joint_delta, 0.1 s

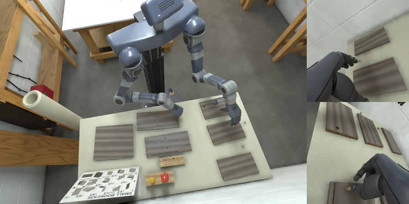R joints 82 28 -129 113 13 -57 15, 341 -36 847, 0 1 -100, 76 65 1, 0, tips 15 37 124, 17 57 125, 7 43 71, -10 40 62, -22 40 56. L joints 1 33 -2 94 0 -90 1, 569 190 1000, 0 0 -100, -100 0 0, 96, tips 15 12 123, 21 -106 124, 4 -106 125, -13 -107 122, -28 -104 102. Torso joints 654. Base. Camera 664 -317 2031, -38 12 -91, 47 88 -8

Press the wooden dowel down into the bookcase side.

R493493509482501511493508t500493501i499506500m500500502r500500504l501499503 L500500500501500500500500 B500500500
